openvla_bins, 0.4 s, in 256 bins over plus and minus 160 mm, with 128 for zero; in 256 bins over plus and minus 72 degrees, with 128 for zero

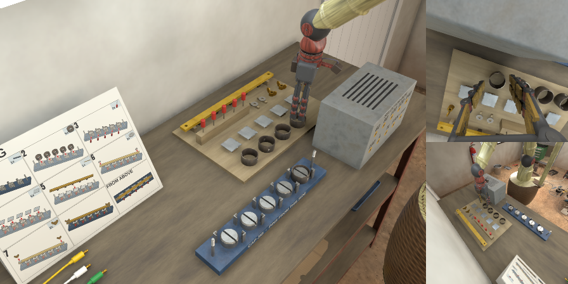R 272 -107 1323, -1 74 68, -39 62 -68, 62. Base. Camera 1740, 0 -74 -67

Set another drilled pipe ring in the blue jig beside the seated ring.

128 128 128 128 117 117 121 128 128 128
